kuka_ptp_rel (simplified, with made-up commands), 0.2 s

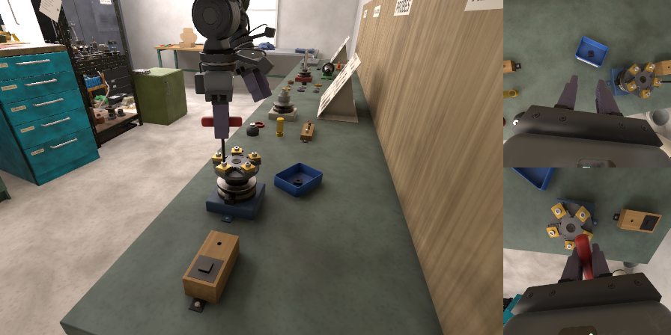R joints 76 -2 -111 94 -71 -15 -13, 324 57 218, 0 0 -100, 31 -95 0, 21. L joints 68 79 -119 130 -12 -38 -92, 350 295 237, 48 -15 -87, -31 -95 0, 36. Torso joints 649. Base. Camera 526 -423 424, -24 84 -50, 96 28 1

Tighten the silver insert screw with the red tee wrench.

R: PTP_REL {A1 -0.23, A2 0.17, A3 0.24, A4 -0.10, A5 -0.04, A6 0.12, A7 23.21}
R: GRIP(0.4)
L: PTP_REL {A1 -0.04, A2 0.01, A3 -0.03, A4 0.00, A5 0.06, A6 -0.01, A7 -0.05}
